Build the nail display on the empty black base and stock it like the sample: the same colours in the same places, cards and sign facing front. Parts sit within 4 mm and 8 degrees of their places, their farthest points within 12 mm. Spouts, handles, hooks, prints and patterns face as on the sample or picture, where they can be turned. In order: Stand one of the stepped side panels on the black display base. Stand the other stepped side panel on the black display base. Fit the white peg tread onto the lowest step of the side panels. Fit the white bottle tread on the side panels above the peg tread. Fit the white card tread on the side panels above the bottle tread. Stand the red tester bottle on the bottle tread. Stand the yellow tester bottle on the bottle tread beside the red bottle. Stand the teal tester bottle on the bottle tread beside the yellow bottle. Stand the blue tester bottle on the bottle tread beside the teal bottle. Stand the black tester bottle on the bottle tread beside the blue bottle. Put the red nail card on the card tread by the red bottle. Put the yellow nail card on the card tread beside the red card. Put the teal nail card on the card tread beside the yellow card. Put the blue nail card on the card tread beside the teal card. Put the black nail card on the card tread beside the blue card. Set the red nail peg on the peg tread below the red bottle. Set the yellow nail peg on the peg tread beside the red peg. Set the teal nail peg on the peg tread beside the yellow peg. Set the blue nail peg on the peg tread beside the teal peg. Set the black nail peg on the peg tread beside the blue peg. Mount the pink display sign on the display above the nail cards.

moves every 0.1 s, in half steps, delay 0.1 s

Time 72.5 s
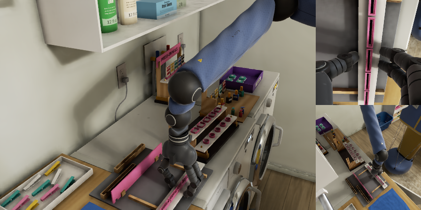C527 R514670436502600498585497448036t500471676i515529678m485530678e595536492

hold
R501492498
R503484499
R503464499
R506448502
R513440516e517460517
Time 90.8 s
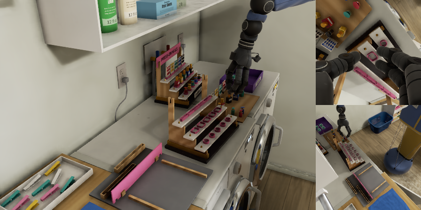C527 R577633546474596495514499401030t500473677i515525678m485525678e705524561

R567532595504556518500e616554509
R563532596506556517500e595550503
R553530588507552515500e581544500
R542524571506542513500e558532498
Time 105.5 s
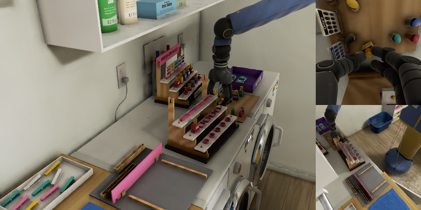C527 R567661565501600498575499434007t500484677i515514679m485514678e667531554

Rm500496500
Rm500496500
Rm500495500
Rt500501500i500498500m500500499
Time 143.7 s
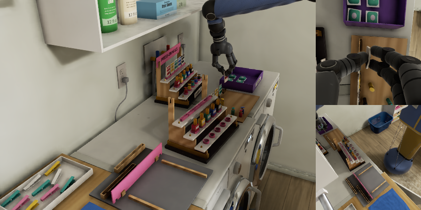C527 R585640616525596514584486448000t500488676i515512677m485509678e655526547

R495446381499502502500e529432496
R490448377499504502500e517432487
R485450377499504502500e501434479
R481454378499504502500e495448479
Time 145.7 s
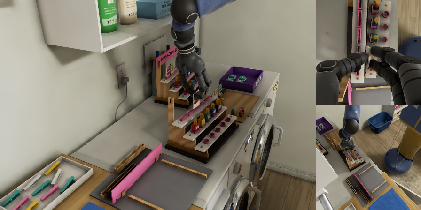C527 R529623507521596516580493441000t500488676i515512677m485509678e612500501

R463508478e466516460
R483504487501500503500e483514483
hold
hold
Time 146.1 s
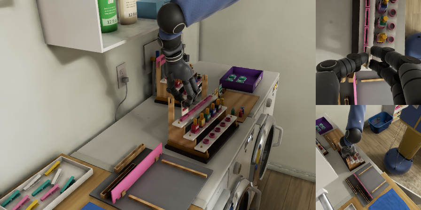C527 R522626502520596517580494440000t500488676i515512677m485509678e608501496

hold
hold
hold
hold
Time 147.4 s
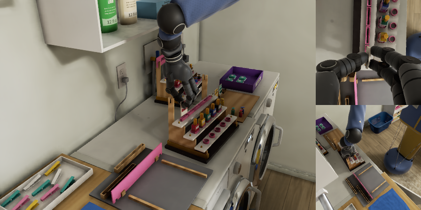C527 R521626503520597517581494441000t500488676i515512677m485509678e608501496

R501504498497494501500
R501506498
R501508498
R501510496
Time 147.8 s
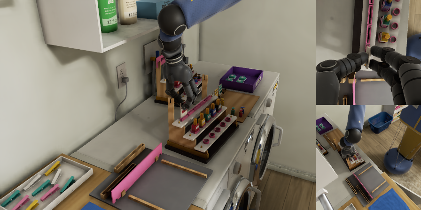C527 R521628503519597516583493444000t500488676i515512677m485509678e608502497

R500510496
R499508497
hold
R501500498t500501499i500499500m500499499
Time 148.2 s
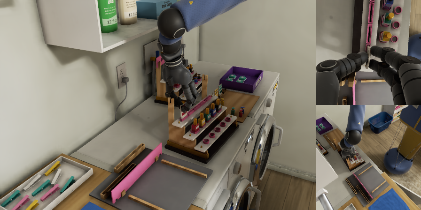C527 R521630503519597516583493444000t500488676i515512677m485509678e608504497

R501500498t500501500i500500501m500499500
Rt500499500i500501500m500501500
Rt500497500i500503500m500503500
R500498496t500496500i500504500m500504500
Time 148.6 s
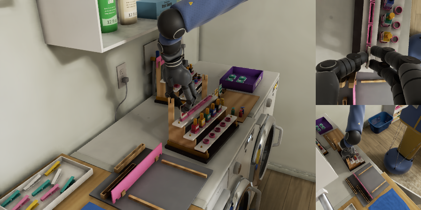C527 R521630503519597516583493444003t500487677i515513678m485511678e607504497

Rt500493500i500506500m500508500
R501498496t500495500i500504500
Ri500502500
hold
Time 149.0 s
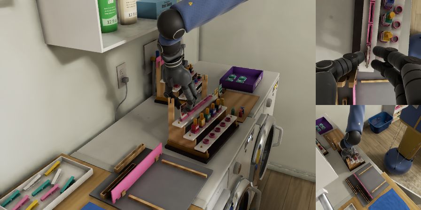C527 R521631503519597516583493444015t500481676i515518678m485518678e607504497

R501494498
R501490498
R501478496
R503462497
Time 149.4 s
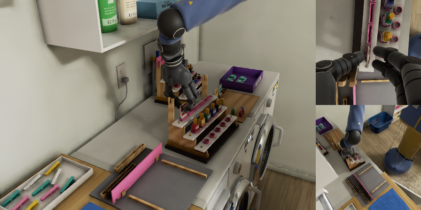C527 R521630503519597516583493444015t500481676i515518678m485519678e607504497

R507450498t500498500i500502500m500501499
R519450505
R538458514498500499500m500501500
R562468527496498500500
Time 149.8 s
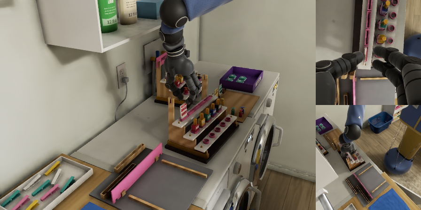C527 R525620505519597516583493444018t500479676i515520678m485519678e613497499

R583474541494498500500e569470566
R599478556494500500500e583472575
R602484565491500501500e590482580
R598492576491500501500
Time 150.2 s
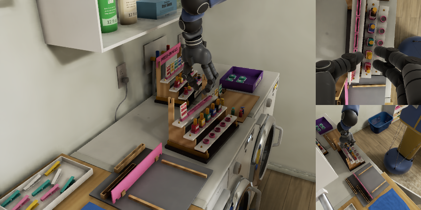C527 R544616516517598511583492445019t500479676i515520678m485520678e632490516

R590502584492500499500
R581512594492500499500
R570522598492498499500e564520558
R559530605494498500500e550526548
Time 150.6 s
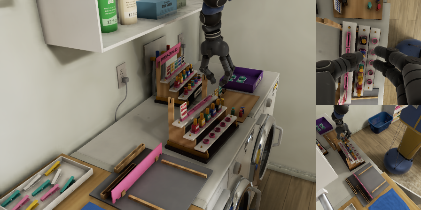C527 R561618536517598505584489447019t500479676i515520678m485520678e650491530

R548536607494500500500e538534542
R539544608494500500500e527552542
R528548610493500502500e519572546
R521554610495498502500e505574538
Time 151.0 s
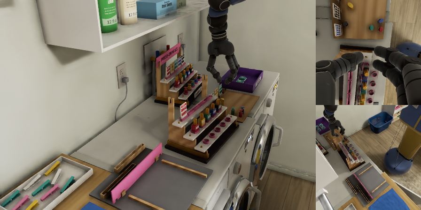C527 R570628559516599499584486448019t500479676i515520678m485520678e657501540

R515556610495498502500e487570525
R506558606496500500500e475588521
R500560604496500500500e459598513
R494564602495498502500e443592498
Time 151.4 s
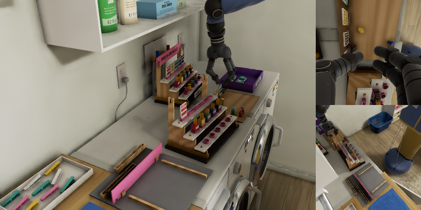C527 R572641583515599494584484449019t500479676i515520678m485520678e654517544

R491556593495498502500
R492546574
R492532550499500502500
R493516525
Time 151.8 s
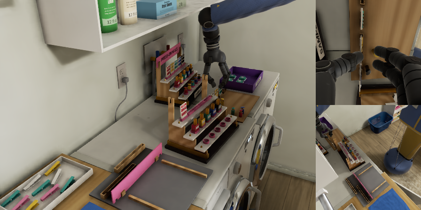C527 R570651599515598490585482450019t500479676i515520678m485520678e645528542

R497504509
hold
hold
hold
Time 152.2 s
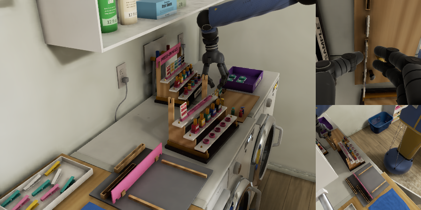C527 R570653602514599490585483450019t500479676i515520678m485520678e641533541

hold
hold
R504504495
R504512495501500503500
R504518495e502538507
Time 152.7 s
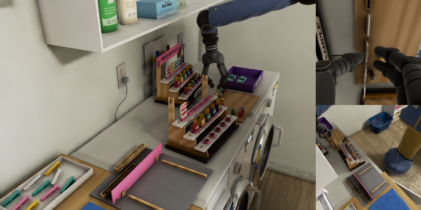C527 R570654602514599491585483450019t500479676i515520678m485520678e642533542

R503520497
R503522497
R500516496502500501500t500504500i500497500m500496500
R502508494t500505500i500496500m500495500
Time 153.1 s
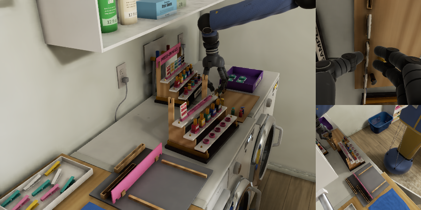C527 R570659602513599491585484450019t500479676i515520678m485520678e643538543

R504502495i500496500m500495500
Rt500505500i500496500m500495500
R501500496t500505500i500496500m500495500
Rt500505500i500496500m500495500
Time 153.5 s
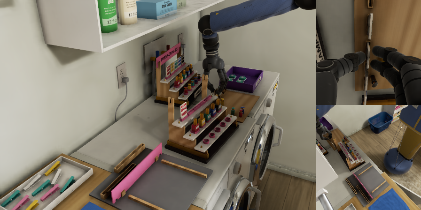C527 R570660602513599492585485450008t500485676i515516678m485514678e643538543

R501500496t500505500i500496500m500494500
Rt500505500i500496500m500495500
Rt500499500i500496500m500500499
Rt500501499i500499500m500498499
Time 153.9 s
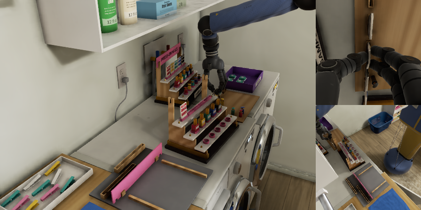C527 R570660602513599492585485450000t500489677i515512678m485510679e643538543

Rt500502498m500497498
Rt500504499i500501500m500496499
R503490497t500503499
R503482497i500500499
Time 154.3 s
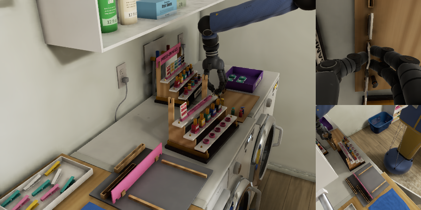C527 R570661602513599492585485450000t500489676i515512678m485510678e643538543

R502470494
R503464492
R505462481
R509466465
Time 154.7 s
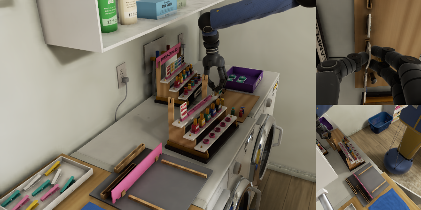C527 R570655601513599492585485450000t500489676i515513678m485509678e646533544

R513458441499502502500
R516444421501504503500i500497499m500498499
R516434404
R512430392499502502500
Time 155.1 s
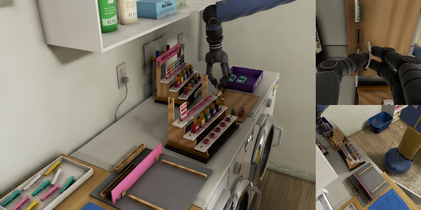C527 R572648591511599492585486448000t500489676i515513678m485509678e656525548

R505430387499502502500
R500432385499504502500
R492436384499504502500
R481440382499502502500e500468489
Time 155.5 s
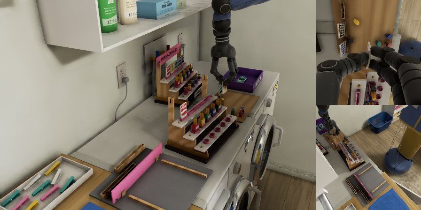C527 R573632565509599494584489446000t500489676i515512678m485509678e669513550

R471448383499502502500e481472482
R458454382499502502500e464474476
R444466386499504502500e444462460
R431474393e430466453
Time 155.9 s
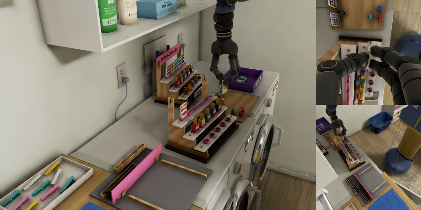C527 R567623544507600495583491445000t500489676i515512678m485509678e667507547

R418486404501502503500e417490454
R408498413501502503500e412508455
R401512427501504503500
R401520440
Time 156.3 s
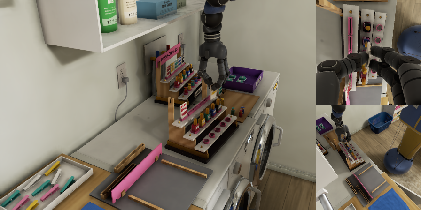C527 R547620522506600495582492443000t500489676i515512678m485509678e645503534

R414518456500502504500
R435516468
R462510482
R482504491
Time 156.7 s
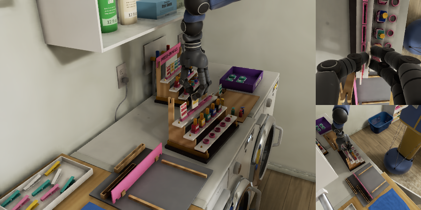C527 R531625514505600496581493442000t500489676i515512678m485509678e632508526

R495498496
hold
hold
hold
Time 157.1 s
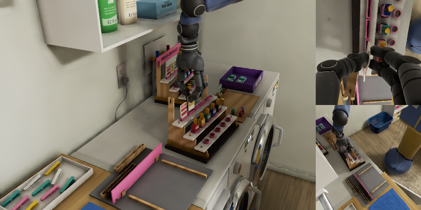C527 R529625513504600496581494442000t500489676i515512678m485509678e631508526

R501498498502498501500
R501500498502492501500
R501502496499488502500
R501504496499488502500
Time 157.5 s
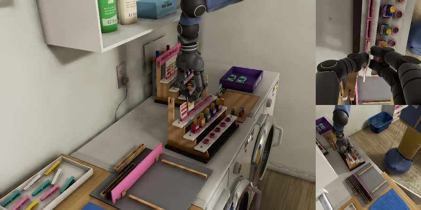C527 R529626513504600496583495445000t500489676i515512678m485509678e631508526

R501506498500490500500
R499508497
R499510497
R499510497
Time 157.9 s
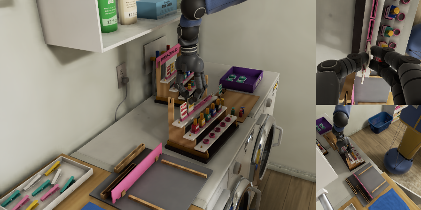C527 R529628514504600496586494450000t500489676i515512678m485509678e631509526

R499508497
R500504496
R499502497i500499500m500499500
R499500497t500501500
